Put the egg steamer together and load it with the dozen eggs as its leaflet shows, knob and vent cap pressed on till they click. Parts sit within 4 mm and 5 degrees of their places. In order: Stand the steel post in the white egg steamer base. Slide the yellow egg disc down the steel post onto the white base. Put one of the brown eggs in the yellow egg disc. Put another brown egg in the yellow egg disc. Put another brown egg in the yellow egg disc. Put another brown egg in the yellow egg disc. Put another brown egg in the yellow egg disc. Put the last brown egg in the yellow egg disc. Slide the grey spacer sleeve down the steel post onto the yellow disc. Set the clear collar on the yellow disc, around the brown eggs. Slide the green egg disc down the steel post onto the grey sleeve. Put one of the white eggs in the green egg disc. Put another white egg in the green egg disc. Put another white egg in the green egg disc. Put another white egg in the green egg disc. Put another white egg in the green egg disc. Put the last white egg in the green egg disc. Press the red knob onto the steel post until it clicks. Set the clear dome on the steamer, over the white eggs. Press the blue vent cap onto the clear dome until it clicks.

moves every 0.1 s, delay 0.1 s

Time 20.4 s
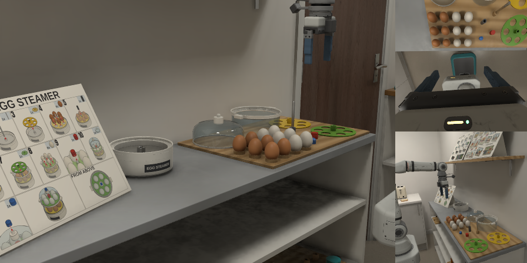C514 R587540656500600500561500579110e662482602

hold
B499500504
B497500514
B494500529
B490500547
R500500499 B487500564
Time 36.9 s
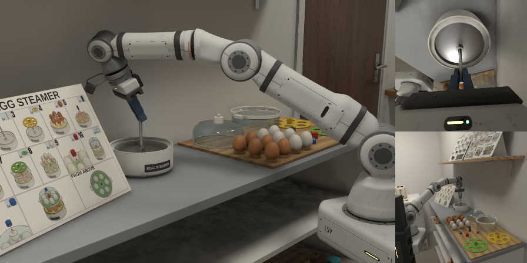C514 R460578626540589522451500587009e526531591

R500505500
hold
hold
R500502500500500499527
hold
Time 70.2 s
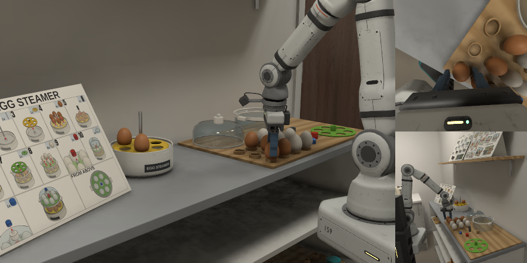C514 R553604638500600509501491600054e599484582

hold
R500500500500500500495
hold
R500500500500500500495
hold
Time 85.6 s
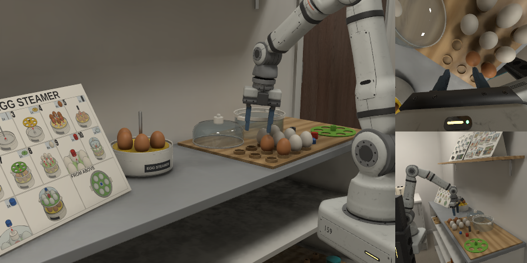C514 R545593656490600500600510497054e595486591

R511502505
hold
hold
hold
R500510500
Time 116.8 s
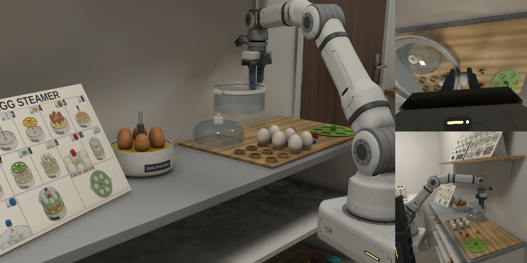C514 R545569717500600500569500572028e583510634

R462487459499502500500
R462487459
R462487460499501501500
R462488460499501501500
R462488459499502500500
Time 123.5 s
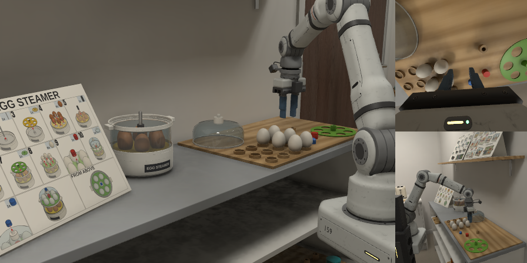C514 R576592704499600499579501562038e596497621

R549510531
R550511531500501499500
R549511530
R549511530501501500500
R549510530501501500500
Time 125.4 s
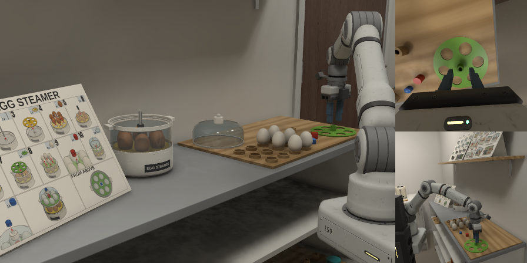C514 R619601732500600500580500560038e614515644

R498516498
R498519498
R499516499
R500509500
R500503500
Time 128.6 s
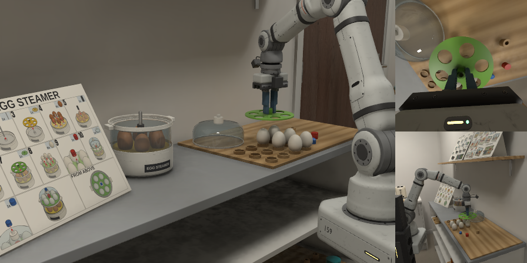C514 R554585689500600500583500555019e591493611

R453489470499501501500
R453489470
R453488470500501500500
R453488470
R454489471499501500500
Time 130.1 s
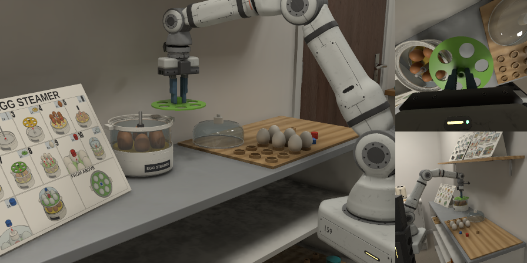C514 R482568641500600500586500550019e562499597

R471499481500501500500
R485499490
hold
hold
hold
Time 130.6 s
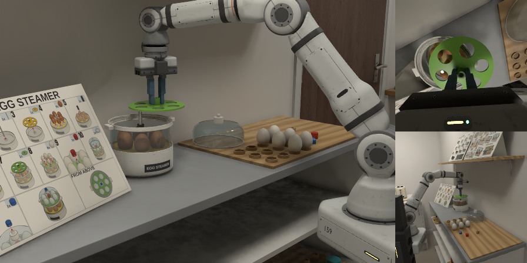C514 R469567633500600500587500549019e553504595

R500500500
hold
hold
R501500500
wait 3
R491500494
R481500487
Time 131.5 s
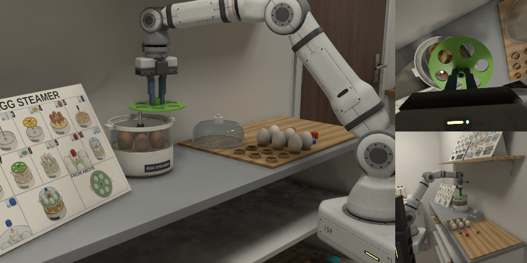C514 R469567633500600500587500549019e554504595

R473501481
R474501481
R483503488
R494505496
R500507500
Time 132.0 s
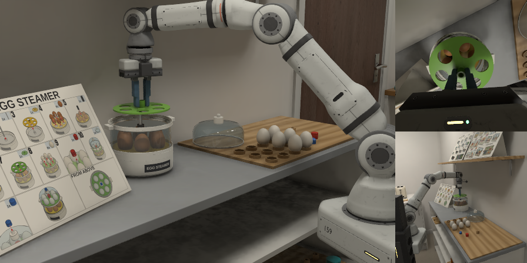C514 R459568625500600500587500549019e546509594

R501509500
R500516500
R499522500
R499520501
R500514500
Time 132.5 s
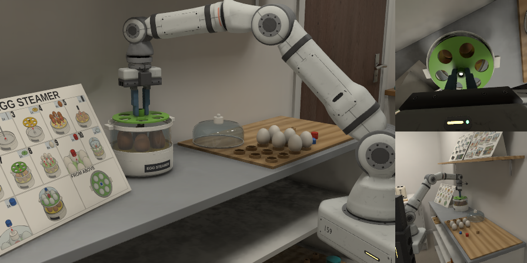C514 R458575625500600500587500549019e545510594

R501507500
hold
hold
hold
R499501500
hold
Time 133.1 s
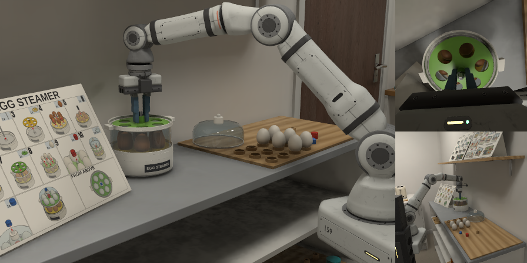C514 R458578625500600500587500549019e545510594

hold
hold
R499500500500503501500
R500500500500506501500
R500500500499507500500
R500500500499507500500
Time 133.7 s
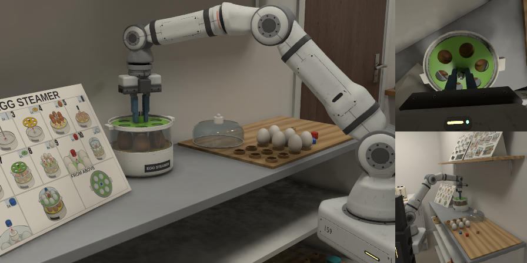C514 R458578625499600500589501546019e545510594

hold
hold
hold
R500500500500500500525
hold
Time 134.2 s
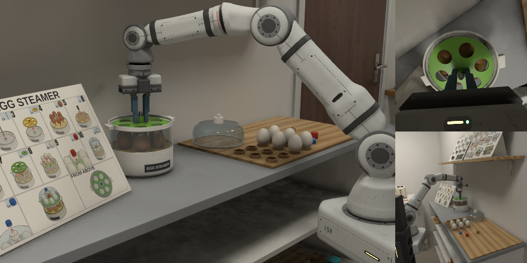C514 R458578625500600499592501540019e545510594

hold
hold
R500500500
hold
R500494500
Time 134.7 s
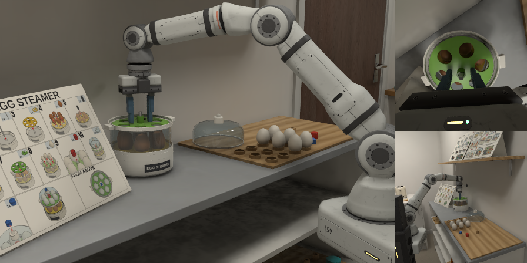C514 R458579625499600499592501540044e545510594

R501483500500501500500
R502478501500505500500
R504482503500511500500
R505489504500516500500
R507493505500519500500
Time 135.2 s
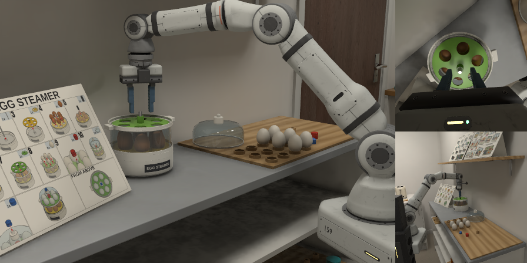C514 R459571626499600499595501530044e546509594

R508495505500520500500
R509497506500520500500
R509498506500520500500
R510499506500520499500
R510501507500519499500
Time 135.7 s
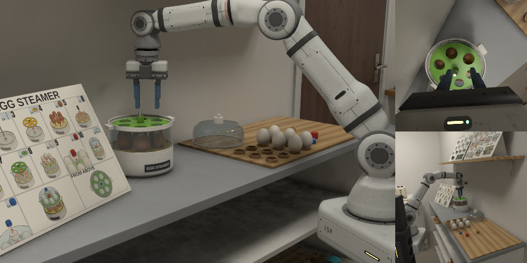C514 R463569629499600499600501495044e549506595

R510502507500519500500
R511502507500520500500
R512503507500520500500
R512505508500519500500
R512505508500519500500
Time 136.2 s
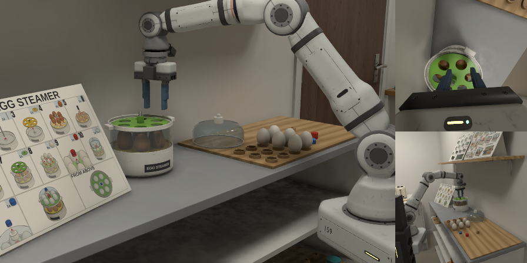C514 R469571632499600500592501460044e553504595

R512504508500520499500
R511505508500520499500
R511505508500520500500
R512505507500519500500
R513505508500518500500
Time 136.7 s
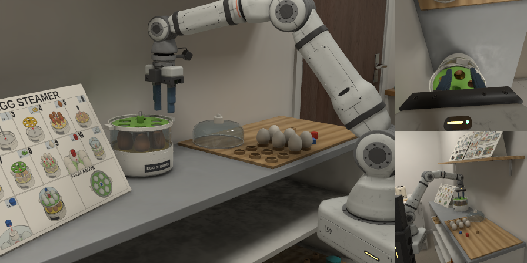C514 R475573637500600500572500430044e557502596

R512506508500516499500
R509505506500511500500
R505503503
hold
hold
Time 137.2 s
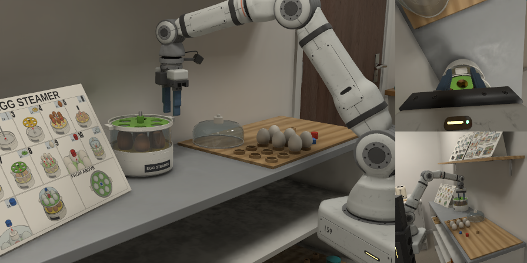C514 R479576640499600500557500418044e560500597

hold
R500506500
R500512500
R500516500
R500513500
R500508500
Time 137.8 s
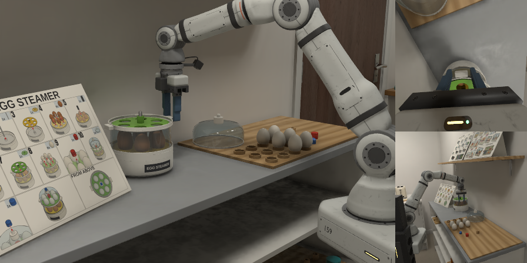C514 R479580640500600500557500418044e559501597

hold
hold
hold
R500500500500500500495
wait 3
R500499500500500500495
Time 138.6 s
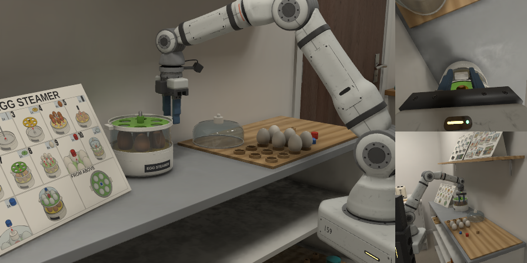C514 R479582640500600500557500418039e559501598

hold
R500500500500500500495
hold
R500500500500500500495
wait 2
R499500501500499500500
R498500503500497500500
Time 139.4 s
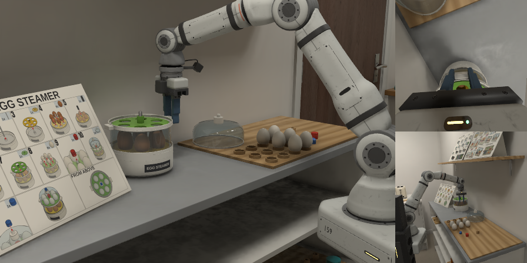C514 R479582640500600500557500418032e559501598

R498500504500495500500
R498500504500495500500
R498500503500496500500
R498500502500497500500
hold
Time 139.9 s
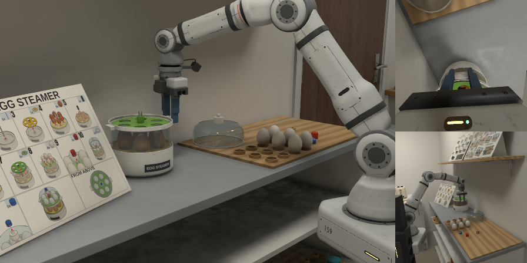C514 R478582641500600500563500422032e558502599

hold
hold
R500500500500500500510
hold
hold
hold
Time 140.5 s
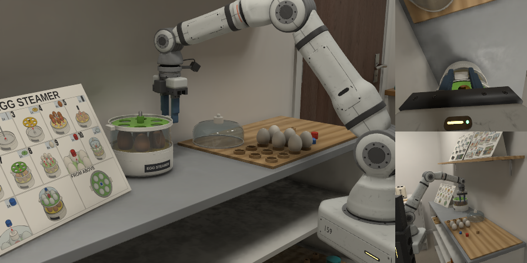C514 R478582641500600500564500423040e557502599

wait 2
R500493500
R500479499
R493470494
R482470485
R469478476
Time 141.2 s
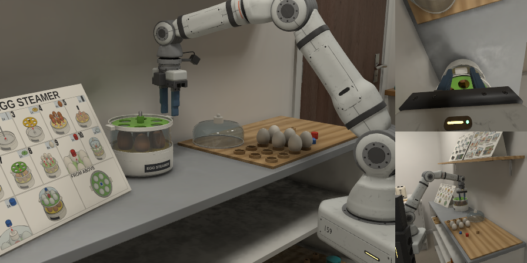C514 R477575641499600500564500423042e558502598

R460486468
R462497469
R470509475
R482519486500500500500
R492527494
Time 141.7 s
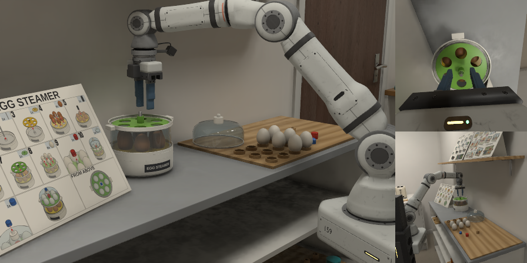C514 R460570627500600500564500423042e547508594

R498524499
R501512500
R501502500
hold
R500500500
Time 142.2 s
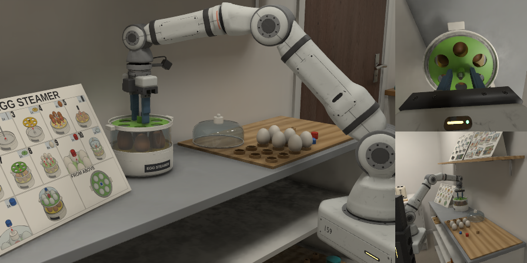C514 R458578625500600500564500423042e545510594

R500500500500500500493
hold
hold
R500500500500500500493
hold
R500499500500500500493
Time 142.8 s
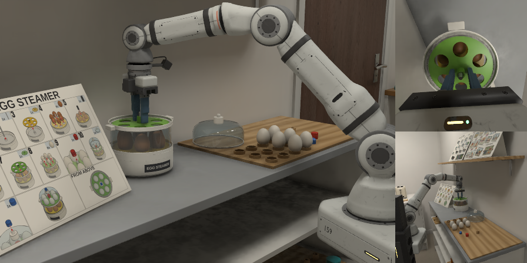C514 R458578625500600500564500423028e545510594

hold
R500500500500500500493
hold
hold
R500500500500499500500
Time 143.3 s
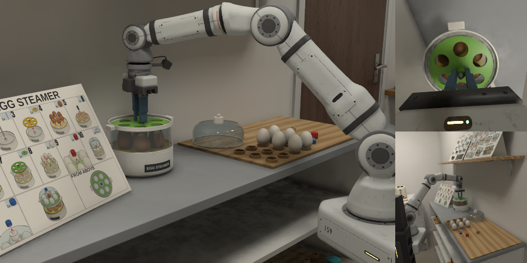C514 R458578625500600500564500423019e545510594

R500500500500496500493
R500500500500495500504
R500500500500494500500
R500500500500495500500
hold
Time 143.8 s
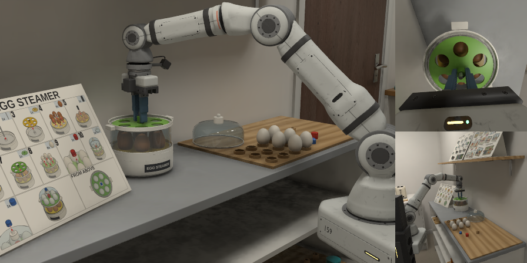C514 R458578625500600500569500428019e545510594

hold
hold
hold
R500500500500500500535
hold
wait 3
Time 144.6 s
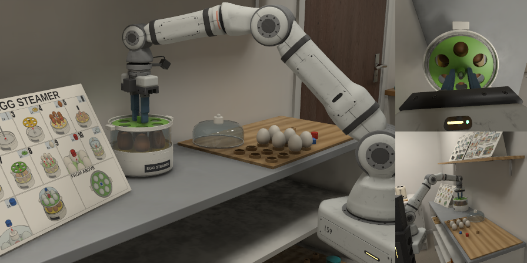C514 R458578625500600500570500429033e545510594

hold
hold
hold
R500493501
R501481501
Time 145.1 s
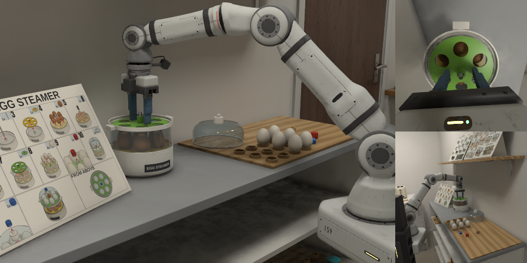C514 R458578625500600500570500429054e545510594

R509477505500498500500
R521482512500493500500
R534493520500490500500
R542502525500489500500
R547509527500488500500
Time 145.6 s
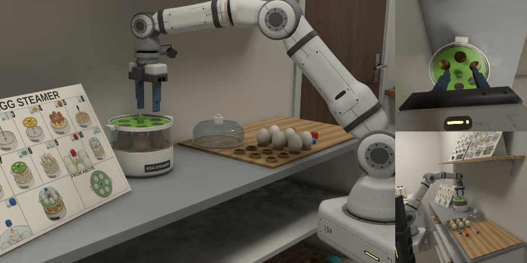C514 R466571630500600500576500435054e551505595

R549512528500488500500
R549513529500488500500
R549513529500489500500
R548513528500489499500
R548513528500489499500
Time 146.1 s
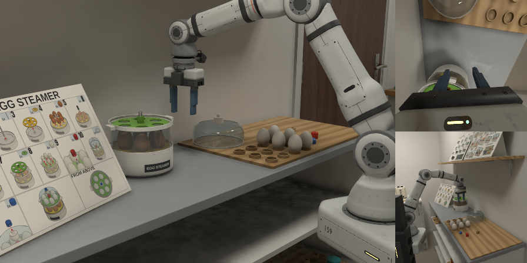C514 R490577645499600500588501452054e567496597

R548513528500489500500
R549513528501489500500
R549513528501488499500
R548513528500488499500
R548513529500489500500
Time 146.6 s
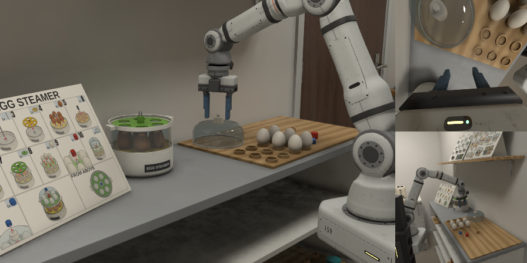C514 R515584659499600500596501471054e578492600

R549513528500489500500
R549513528501489499500
R548514528501489499500
R544513526500490500500
R536510521500492500500
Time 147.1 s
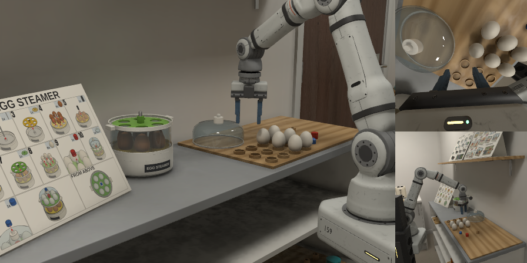C514 R540591674500600500600500491054e586492605

R523506513500495499500
R510502506
hold
R500500500
hold
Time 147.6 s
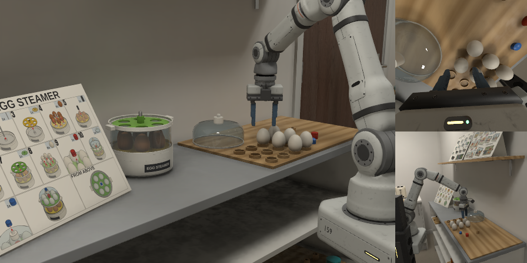C514 R551594681500600500600500499054e589492609

R500507500
R500518500
R500526500
R500527500
R500520500
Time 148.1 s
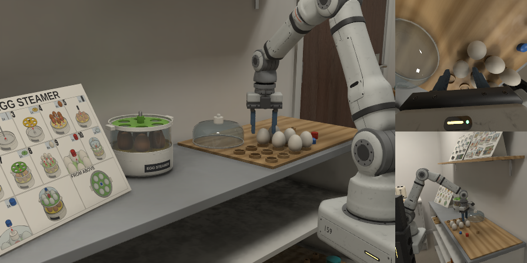C514 R551601681500600500600500499054e588494611

hold
hold
R500499500
hold
R500500500500500500495
hold
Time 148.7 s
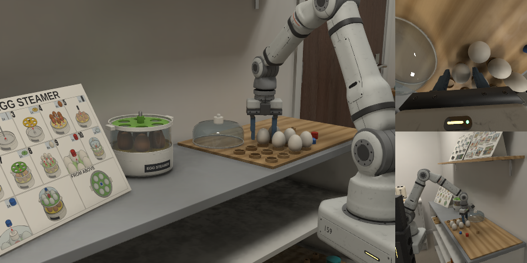C514 R551605681500600500600500499054e587495613

hold
R500500500500500500495
hold
R500500500500500500495
hold
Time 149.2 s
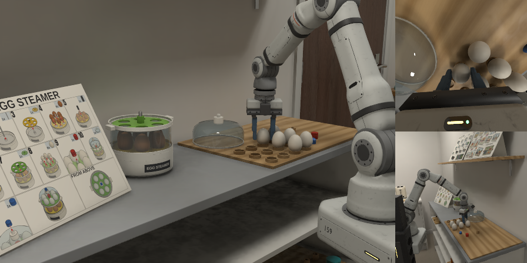C514 R551605681500600500600500499043e587495613

hold
R499493500
R498480499500500500495
R490470492501497500500
R478469481500494500500
R466474472500491500500
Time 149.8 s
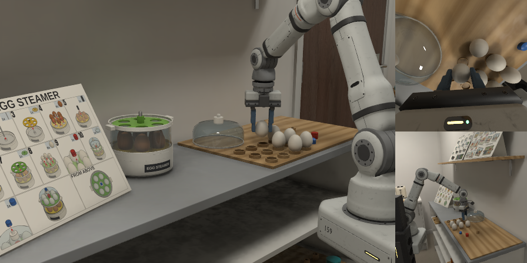C514 R548597679500600500600500502042e588493610

R460478468500490500500
R457481466500490500500
R456482466499490500500
R455483467499490501500
R455483466499490501500
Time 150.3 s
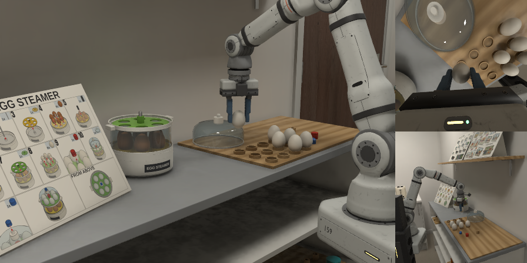C514 R527586662501600500598499519042e584490600

R455484466500490500500
R454484467500490500500
R454484468499491501500
R454484468499491501500
R453485468500490500500
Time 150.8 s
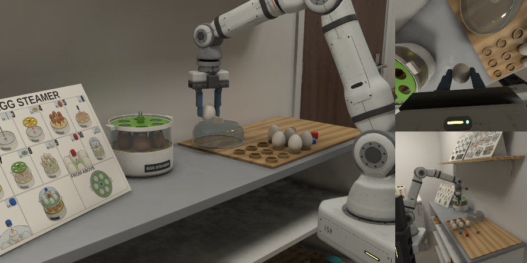C514 R504577644500600500593500536042e577491594

R452485469500490500500
R452485470500490500500
R452487471499490501500
R451490471499491501500
R449492472500491500500
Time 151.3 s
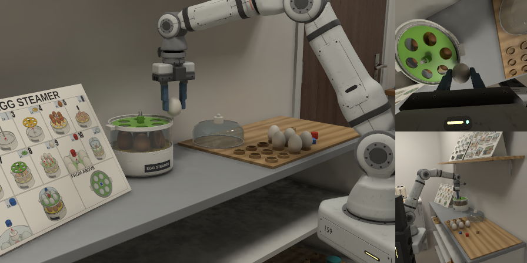C514 R479570628500600500585500552042e564496591

R448495475500491500500
R446501480500492501500
R451506487500493501500
R460510492500495501500
R474509496500497501500
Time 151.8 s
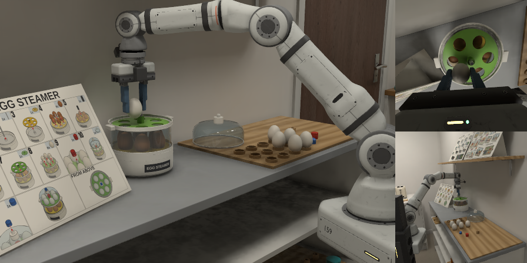C514 R453570617500600500577499564042e543510591

hold
R498500500
hold
hold
R500507500
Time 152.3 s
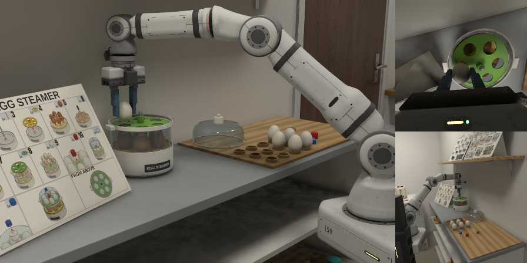C514 R448572617500600500576500565042e538516591

R501512501
R500514501
R500510500
R500505500
hold
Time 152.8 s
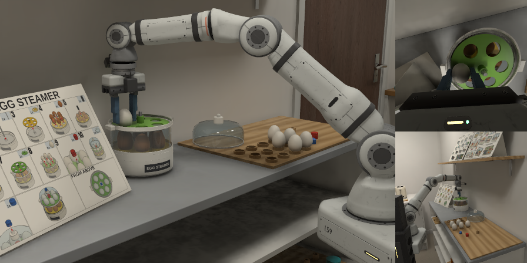C514 R448577617499600500576500565042e538516591

hold
R500502500500500499512
hold
hold
hold
hold
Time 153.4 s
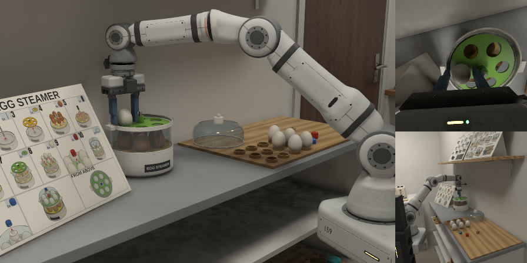C514 R448577617500600500576500565054e537517591

hold
R500492500
R500478500
R504469501500498500500
R511471504500495500500
R523480510500492500500
